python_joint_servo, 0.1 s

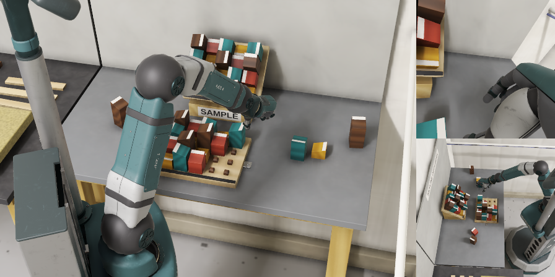R joints -40 21 115 1 27, 482 387 120, -6 31 -95, 95 32 5, 36, tips 15 12 124, 15 82 125, 6 44 74. Torso joints 590. Base. Camera 52 -913 1270, 16 73 -66, 97 -25 -4
arm.servo_j([-0.692, 0.366, 2.008, 0.016, 0.468])
arm.gripper.move(0.036)
arm.move_thumb(0.015, 0.012, 0.124)
arm.move_index(0.015, 0.082, 0.125)
arm.move_middle(0.006, 0.044, 0.074)
torso.move(0.590)
base.move(0.000, 0.000, 0.000)

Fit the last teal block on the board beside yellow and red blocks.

arm.servo_j([-0.586, 0.434, 1.976, -0.061, 0.651])
arm.move_middle(0.006, 0.043, 0.074)
